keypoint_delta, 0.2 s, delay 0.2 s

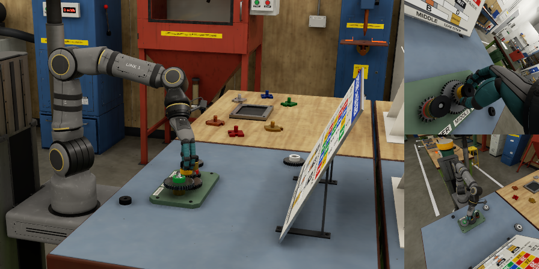R -33 485 1353, -2 100 1, 23 2 -97, 32, tips 12 17 104, 21 62 105, 5 62 105. Base. Camera 558, 0 29 96, 100 -1 0

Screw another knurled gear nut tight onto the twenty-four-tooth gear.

R499498501459500461544499531t500500500i500500500m500500500 B500500500
